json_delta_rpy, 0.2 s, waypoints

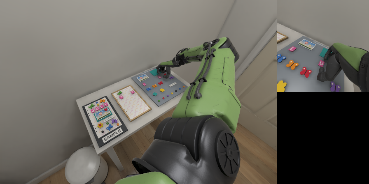R 374 -662 19, 5 27 -96, 97 -24 -1, 18, tips 17 24 107, 17 70 108, 6 43 74, -10 40 66. Base. Head -51 48. Camera 99 -62 565, 42 -52 -75, -78 -63 0

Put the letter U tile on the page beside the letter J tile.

{"arm": {"position": {"x": 5.6, "y": -1.5, "z": -6.5}, "rotation": {"roll": -2.1, "pitch": 0.2, "yaw": -1.0}, "thumb": {"thumb_x": -0.1, "thumb_y": -0.1, "thumb_z": -0.4}, "index": {"index_x": -0.5, "index_y": -0.3, "index_z": -0.2}, "middle": {"middle_x": 0.0, "middle_y": 0.0, "middle_z": 0.1}, "ring": {"ring_x": 0.0, "ring_y": -0.3, "ring_z": -0.2}}, "base": {"forward": 0.2, "left": 0.0, "turn_left": 0.0}, "head": {"pan": 0.1, "tilt": 0.0}}
